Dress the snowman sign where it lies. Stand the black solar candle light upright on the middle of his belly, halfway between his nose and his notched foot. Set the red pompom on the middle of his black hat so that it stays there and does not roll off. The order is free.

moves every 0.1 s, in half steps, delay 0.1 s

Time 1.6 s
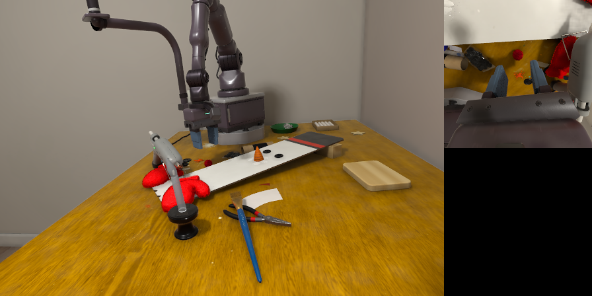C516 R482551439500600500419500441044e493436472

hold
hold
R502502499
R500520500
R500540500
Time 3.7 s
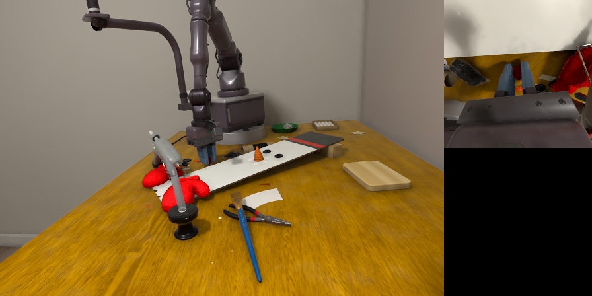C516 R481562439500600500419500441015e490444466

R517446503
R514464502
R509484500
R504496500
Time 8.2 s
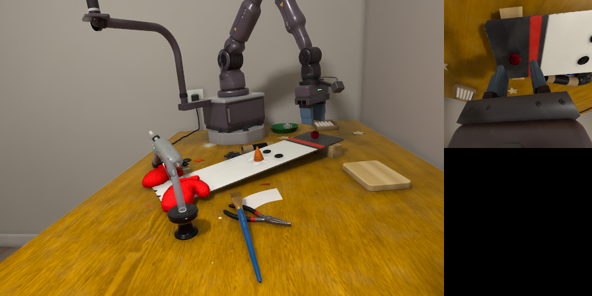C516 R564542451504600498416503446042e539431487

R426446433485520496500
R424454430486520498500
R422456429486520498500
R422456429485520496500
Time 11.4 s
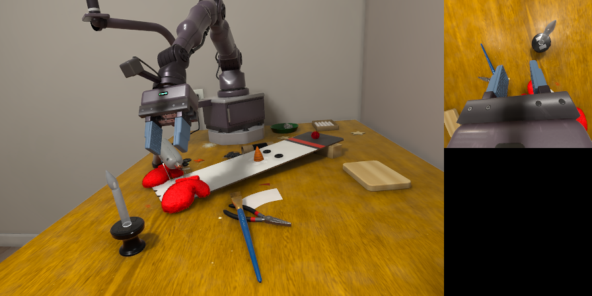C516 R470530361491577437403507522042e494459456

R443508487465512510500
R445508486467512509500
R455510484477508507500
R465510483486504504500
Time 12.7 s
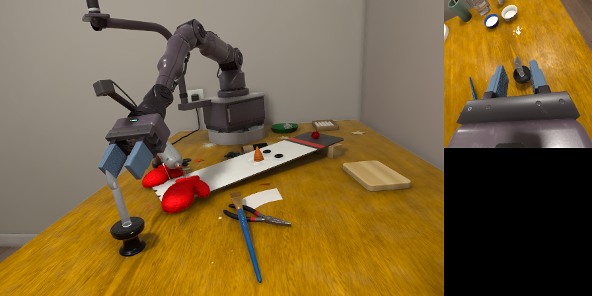C516 R453536352477552417405507530042e479472456

R491520467
R497512475498500501500
R498506487
hold
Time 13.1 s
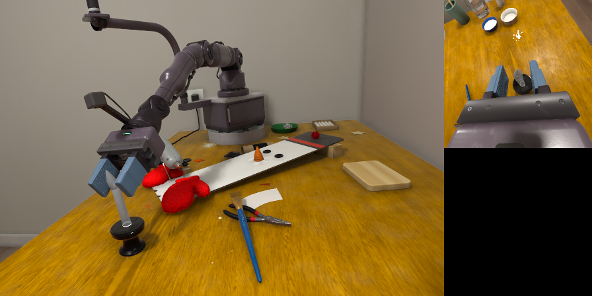C516 R451540345476550417405507531042e484486452

hold
R500500500500500500470
hold
hold
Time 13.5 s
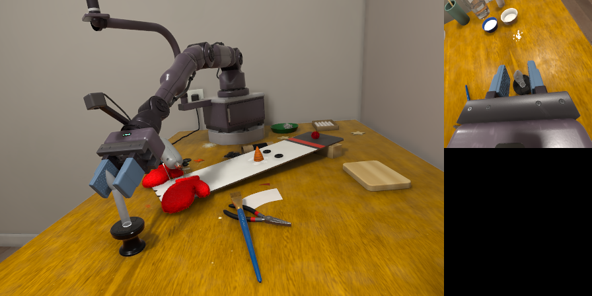C516 R451540345476550417405507531025e484487452

hold
R500498500
R500482500
R501462502
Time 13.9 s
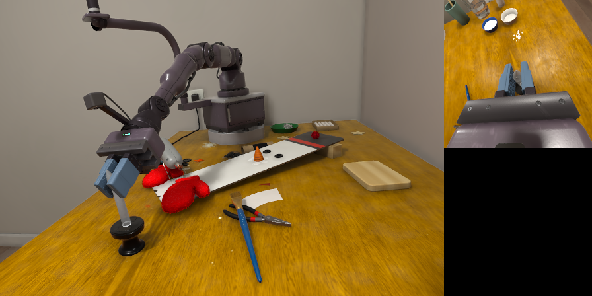C516 R451539345476550417405507531014e484487452

R505444506
R508440512
R507450514
R507466514
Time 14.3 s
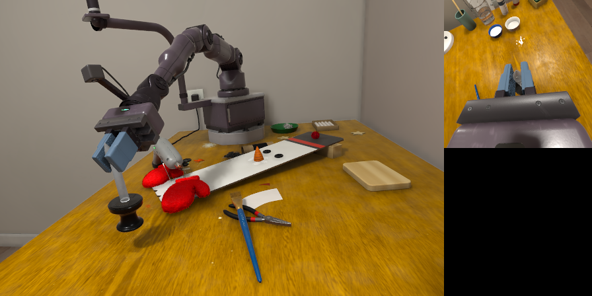C516 R452528347476550417405507531014e484476453

R504484509
R501494502
hold
hold
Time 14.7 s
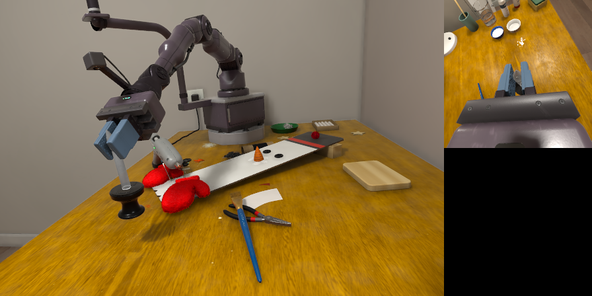C516 R453525348476550417405507531014e484470455

R509502520
R520500542501498497500
R532496562501496497500
R543496577501496497500e475426545
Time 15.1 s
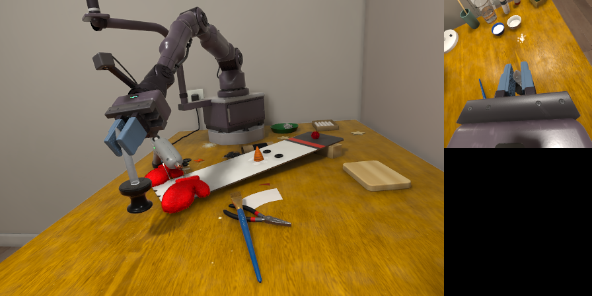C516 R456525354478551417405508530014e482464457

R550496587501496497500e498422543
R552496590501494497500e516426539
R551496593503494496500e526432536
R550498591503496496500e534438535
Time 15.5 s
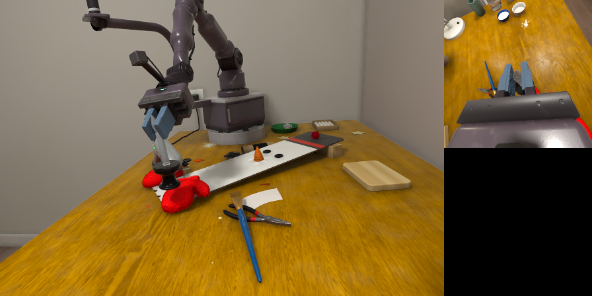C516 R466524373482551416404509527014e480448467

R550498591503496496500e541444531
R548498592503496496500e550450530
R548498592501496497500e552454531
R548502588501496497500e540464528
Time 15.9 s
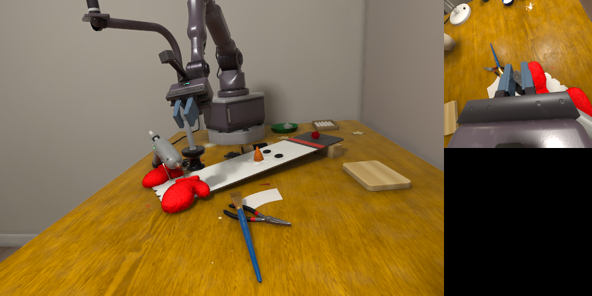C516 R477523393485553417403511524014e489436474

R541524576
R531546561501498497500
R518554533
R508548512
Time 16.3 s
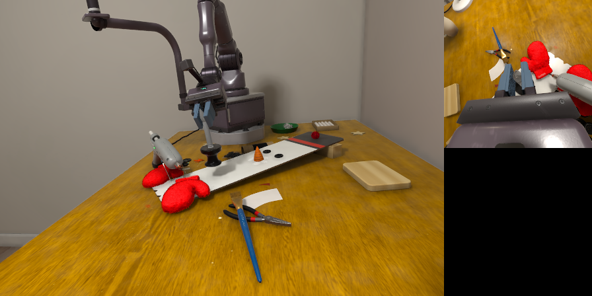C516 R485529408488554416403512522014e494432476

R501536502
R500524500
R500512500
hold
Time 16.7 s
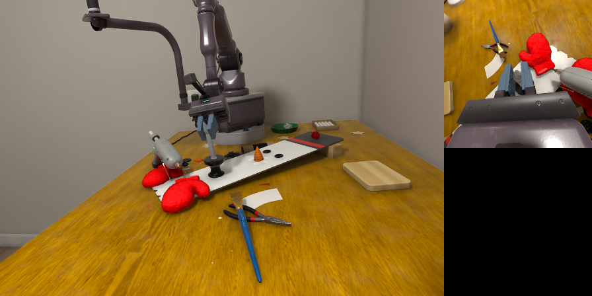C516 R485536409488553416403512522014e493438471

hold
R500500500
hold
R500500500500500500500
hold
R500500500500500500532
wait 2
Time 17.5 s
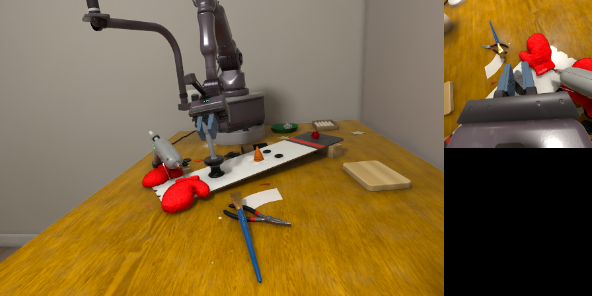C516 R485536409488553416403513522027e493438471

hold
R500496504
R502488519
R506478535
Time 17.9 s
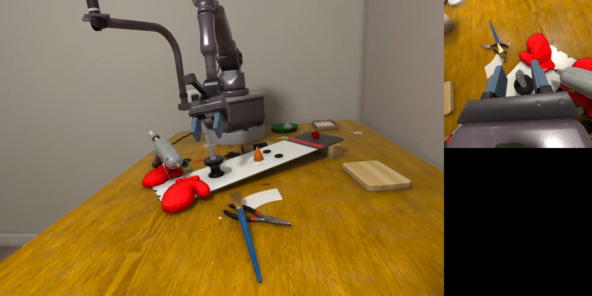C516 R485536409488553416403512522046e493437471

R507462548
R507446548
R505438533
R502440519
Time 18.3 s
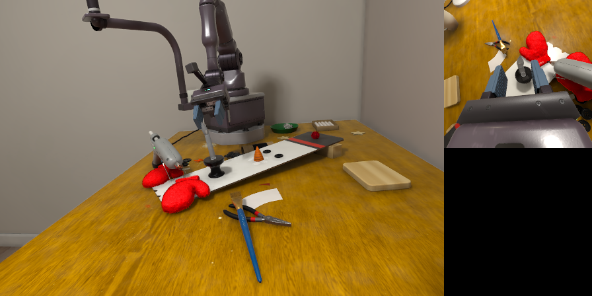C516 R487528418488553416403512522046e495429480

R500454509e527468547
R500472504
R500488500
R500496500
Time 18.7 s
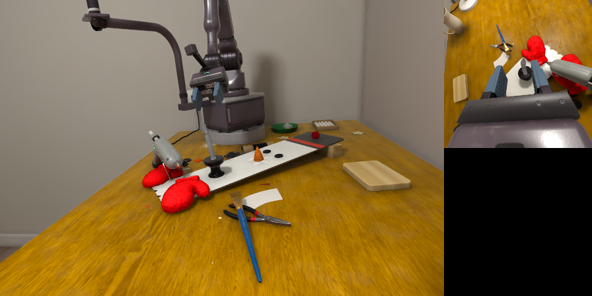C516 R487518421488553416403513522046e499422490

hold
hold
hold
hold
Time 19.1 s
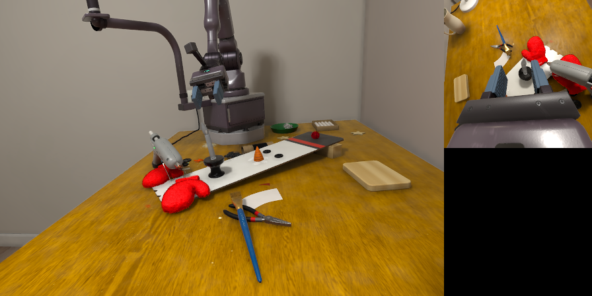C516 R487517421488553416403513522046e500422491

hold
hold
hold
hold
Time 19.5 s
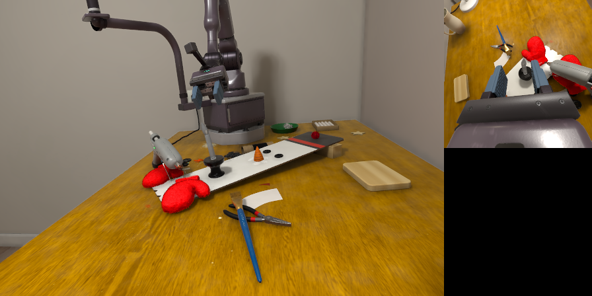C516 R487517421488553416403512522046e500422491

hold
hold
hold
hold
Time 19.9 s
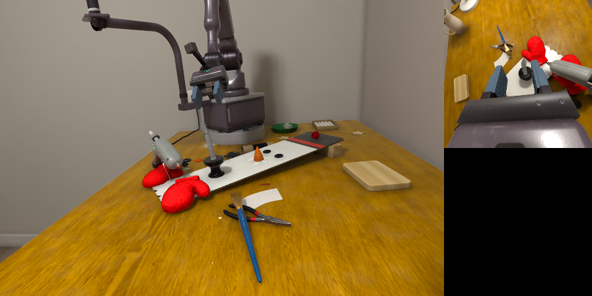C516 R487517421488553416403512522046e500422490

done
